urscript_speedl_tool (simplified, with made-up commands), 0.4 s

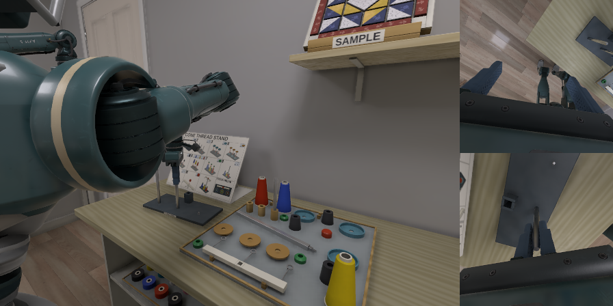R -207 287 807, 0 100 0, 6 0 -100, 12. L -581 -13 850, 0 100 0, 98 0 -20, 110. Base. Camera 1217, 0 22 98, 100 1 0

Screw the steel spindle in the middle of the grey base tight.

right: speedl(in_tool([-0.001, 0.000, 0.000, -0.01, 0.00, 1.54]), a=5)
right: rq_move(193)
left: speedl(in_tool([0.000, 0.000, 0.000, 0.00, 0.00, 0.00]), a=5)
left: rq_move(0)
set_base([0.000, 0.000, 0.000])
